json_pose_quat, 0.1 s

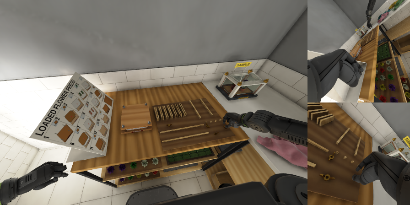R 383 -484 877, 0 0 -100, 98 -19 0, 5, tips 13 26 104, 13 52 105, 6 36 62, -8 34 55, -18 33 50. L 266 318 908, 20 -34 -92, -46 80 -39, 0, tips 17 -37 68, 15 -40 104, 5 -37 63, -9 -34 56, -19 -33 51. Base. Head -10 46. Camera 130 -14 1397, 69 -12 -72, -17 -99 0
{"right": {"position": [0.383, -0.484, 0.877], "rotation": [0.001, 0.772, 0.636, -0.001], "gripper": 0.005, "thumb": [0.013, 0.026, 0.104], "index": [0.013, 0.052, 0.105], "middle": [0.006, 0.036, 0.062], "ring": [-0.008, 0.034, 0.055], "little": [-0.018, 0.033, 0.050]}, "left": {"position": [0.266, 0.318, 0.908], "rotation": [0.053, -0.251, 0.947, -0.192], "gripper": 0.000, "thumb": [0.017, -0.037, 0.068], "index": [0.015, -0.040, 0.104], "middle": [0.005, -0.037, 0.063], "ring": [-0.009, -0.034, 0.056], "little": [-0.019, -0.033, 0.051]}, "base": [0.000, 0.000, 0.000], "head": [-0.171, 0.798]}

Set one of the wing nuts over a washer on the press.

{"right": {"position": [0.369, -0.451, 0.876], "rotation": [0.000, 0.726, 0.688, -0.001], "thumb": [0.012, 0.026, 0.104]}, "left": {"gripper": 0.001, "index": [0.015, -0.040, 0.105]}}
